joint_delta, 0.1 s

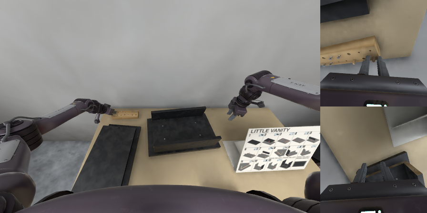R joints 100 55 -124 70 -67 13 29, 529 -453 931, 0 -1 -100, -97 23 0, 36. L joints 62 47 -91 54 -32 5 77, 654 377 810, 47 -17 -86, 34 94 0, 19. Torso joints 795. Base. Head 0 50. Camera 134 0 1502, 64 0 -77, 0 -100 0

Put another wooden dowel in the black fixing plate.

L500500500500500500500481 B500500500
